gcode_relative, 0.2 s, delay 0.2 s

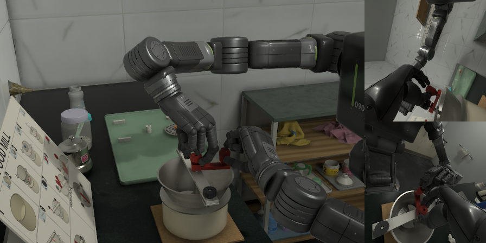R 519 19 174, 0 0 -100, -70 72 0, 23, tips 15 27 124, 24 64 126, 7 65 125, -10 40 66, -21 39 60. L 451 45 184, 41 -80 -44, 39 59 -71, 14, tips 15 -32 125, 23 -61 125, 6 -61 125, -10 -40 65, -21 -39 59. Base. Camera 739 738 589, -23 -88 -41, -97 26 -1

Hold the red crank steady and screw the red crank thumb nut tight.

T1 G91 G1 X0.0 Y0.0 Z0.0 A0.0 B0.0 C0.0 S4.2
T1 M100 (thumb) 1.0 9.2 -3.4
T1 M100 (index) -0.9 -4.7 -1.2
T1 M100 (middle) -1.0 -4.8 -2.8
T1 M100 (ring) 0.0 -0.1 -2.5
T1 M100 (little) 0.8 0.0 -2.5
T2 G91 G1 X0.0 Y0.0 Z0.0 A0.0 B0.0 C0.0 S14.4
